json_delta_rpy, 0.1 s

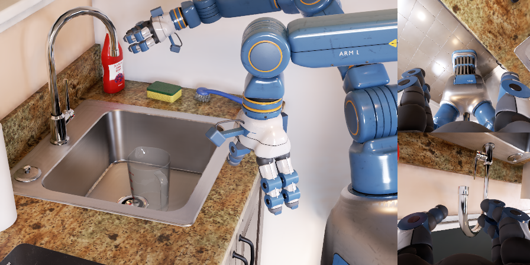R 321 -808 1172, 85 -37 -37, 40 92 0, 50, tips 0 -37 116, 15 35 117, -15 35 117. L 447 -6 1227, 0 0 -100, 0 -100 0, 115, tips 0 72 116, 15 -71 117, -15 -71 117. Camera 920 670 1766, -41 -77 -49, -88 47 0

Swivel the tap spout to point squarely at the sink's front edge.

{"right": {"position": {"x": 7.2, "y": -2.9, "z": -3.1}, "grip": 0.39, "thumb": {"thumb_x": 0.0, "thumb_y": 4.3, "thumb_z": -0.1}, "index": {"index_x": 0.0, "index_y": -5.4, "index_z": -0.1}, "middle": {"middle_x": 0.0, "middle_y": -5.4, "middle_z": -0.1}}}
